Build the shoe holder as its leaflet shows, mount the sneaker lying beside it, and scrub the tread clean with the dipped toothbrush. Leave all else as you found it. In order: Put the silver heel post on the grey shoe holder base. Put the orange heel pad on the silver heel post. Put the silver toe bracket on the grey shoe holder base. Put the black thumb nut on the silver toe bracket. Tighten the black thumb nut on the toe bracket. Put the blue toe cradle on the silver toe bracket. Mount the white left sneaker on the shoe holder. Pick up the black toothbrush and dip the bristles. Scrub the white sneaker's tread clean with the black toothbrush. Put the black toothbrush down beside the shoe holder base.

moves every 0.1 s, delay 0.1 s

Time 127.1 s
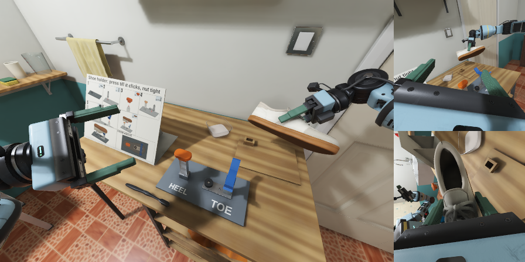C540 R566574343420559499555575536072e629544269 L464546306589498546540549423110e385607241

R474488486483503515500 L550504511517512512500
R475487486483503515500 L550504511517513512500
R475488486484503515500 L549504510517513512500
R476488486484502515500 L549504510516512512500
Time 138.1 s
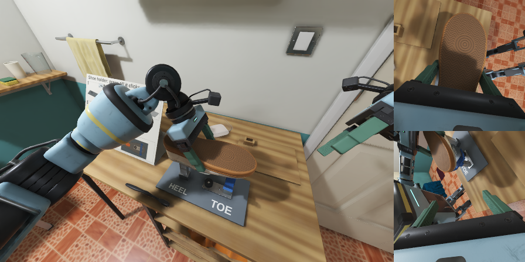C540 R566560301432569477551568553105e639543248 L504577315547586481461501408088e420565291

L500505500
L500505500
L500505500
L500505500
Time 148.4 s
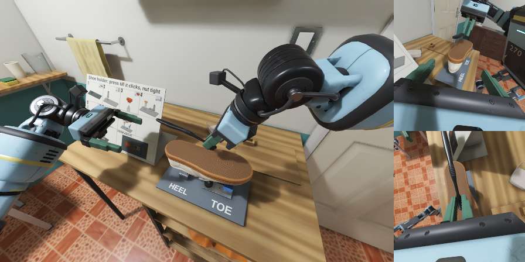C540 R504567319452585523542498591011e606530289 L449567328596526487486502401110e385584266

R517509552504500508500 L504504500500500497500
R516511552503500508500 L509507500499500496500
R516512552503500508500e501516501 L514510500499500494500
R515514551504500508500 L517513499499500493500
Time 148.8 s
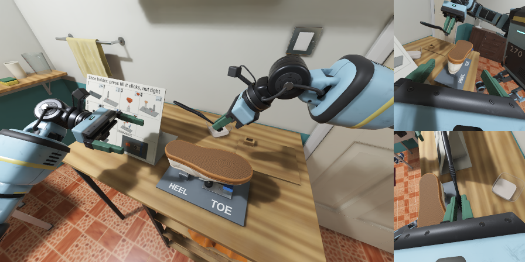C540 R512571341443578527542499591011e610540288 L451569328596523487486502401110e386587266

R514516548504501507500 L517514499499499492500
R513518545503501506500 L517514500499500492500
R511520541502500505500 L517514500499500492500
R509522539502500504500 L517514500499500492500
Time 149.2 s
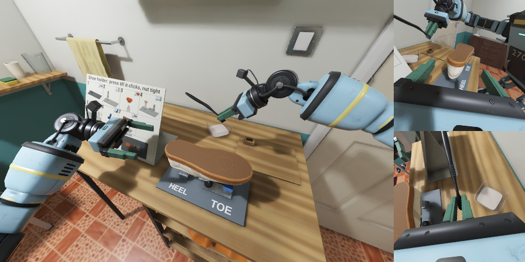C540 R518578362435570530542500591011e607547290 L459575328598512487486502401110e391594264

R508524536502500503500 L514512500499499493500
R508525534502500502500 L511509500499500495500
R508526534501501502500 L506505500
R507525532501501502500 L502502500500500499500
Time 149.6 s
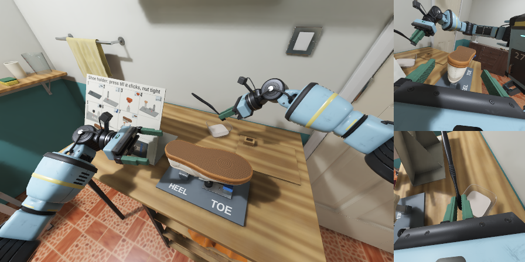C540 R522588378431566531541500591011e599556294 L465580328599502487487502401110e396600262

R505521525 L500500500
R503514517
R502506509
hold
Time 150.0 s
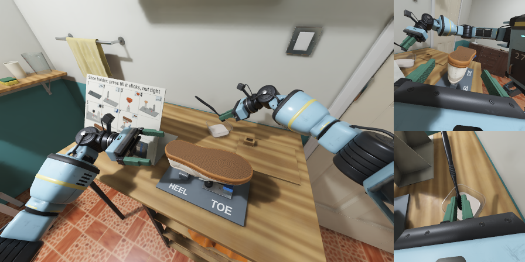C540 R525597389430564532542500591011e589560298 L466580328599501487487502401110e396600262

R500500500
hold
hold
R496505500500500501500 L507502499
R493511500 L515504498
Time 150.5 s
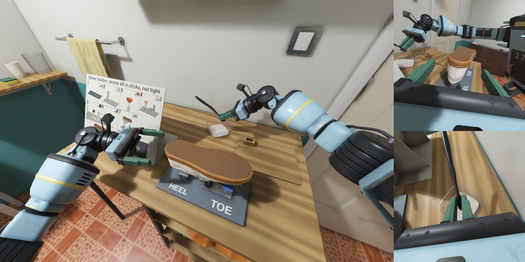C540 R525598390431564532542500591011e588560298 L466580328599501487487502401110e396600262

R493515500501499501500 L521505497
R495516501 L524505496500500501500
R497516500500500500500 L524504496
R498516500 L521502497
